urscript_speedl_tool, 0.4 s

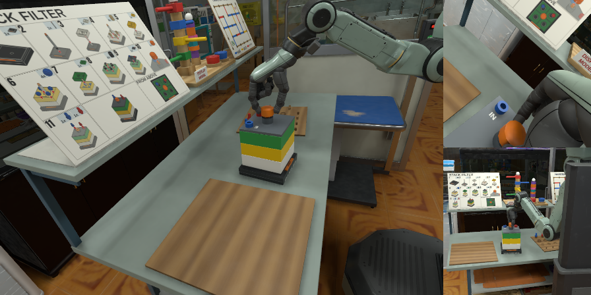R 103 277 675, -1 100 -1, -97 0 24, 18, tips 20 30 148, 20 81 149, 8 54 76, -13 51 67. Base. Camera 494, -6 50 86, 99 12 0

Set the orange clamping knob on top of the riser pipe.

speedl(in_tool([-0.001, -0.003, 0.002, 0.00, -0.02, 1.43]), a=5)
rq_move(247)
set_thumb([0.000, 0.000, 0.000])
set_index([0.000, 0.000, 0.000])
set_middle([0.000, 0.000, 0.000])
set_ring([0.000, 0.000, 0.000])
set_base([0.000, 0.000, 0.000])
